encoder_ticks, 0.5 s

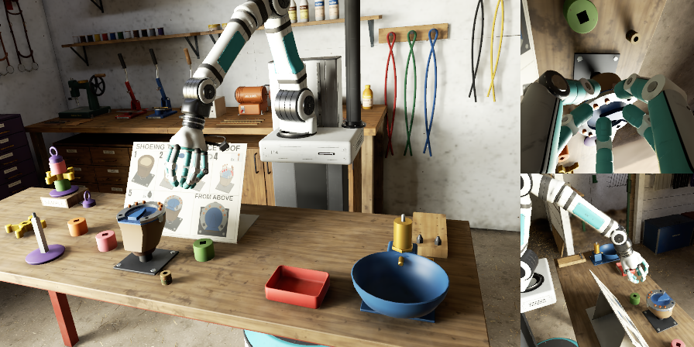R joints 19 8 121 0 26 26, 565 -175 218, 39 -14 -91, 63 -68 38, 34, tips 0 -25 146, 23 -6 147, 15 20 146, -17 17 146, -23 -8 147. Torso joints 681. Base. Camera 1463 436 596, -87 -37 -33, -36 93 -9
2266,2144,3420,2045,2346,2345,34,0,-25,146,23,-6,147,15,20,146,-17,17,146,-23,-8,147,681,0,0,2048

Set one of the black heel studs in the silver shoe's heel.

2092,2021,3552,2060,2319,2033,30,0,-24,146,23,-6,147,14,19,146,-14,18,146,-21,-7,147,681,0,0,2048
